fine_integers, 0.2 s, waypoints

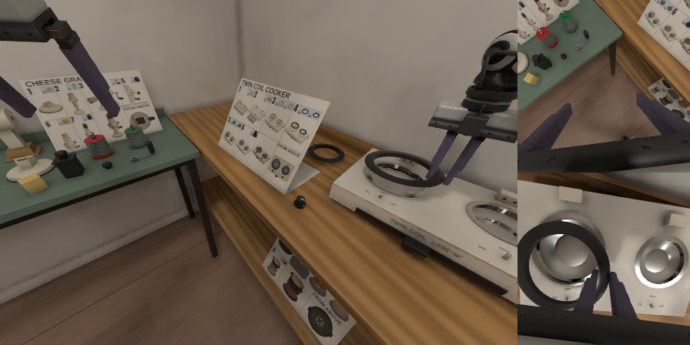R 610 -331 138, -4 -5 -100, -57 -82 6, 22. L 407 424 315, 34 17 -93, 35 -94 -4, 128. Base. Head 13 37. Camera 154 20 428, 77 18 -61, 23 -97 0
61025,-33087,13843,29443,-9198,-298,2224,40694,42376,31510,-29365,-5208,-5566,12800,0,0,0,2287,6515

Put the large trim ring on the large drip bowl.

61635,-33268,12355,28277,-12124,-384,0,40697,42379,31503,-29371,-5207,-5560,12800,10,-5,-4,2287,6515
